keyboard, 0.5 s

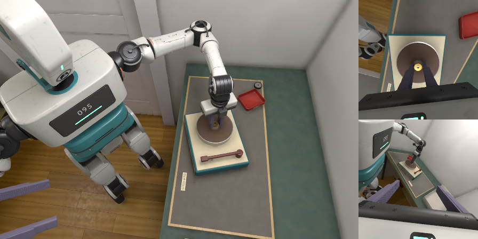R -360 554 97, 79 46 40, 58 -38 -72, 128. L 109 830 462, 0 100 0, 95 0 32, 30. Base. Camera 963, -5 86 50, 100 6 0

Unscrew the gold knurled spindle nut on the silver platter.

L> q6 x30
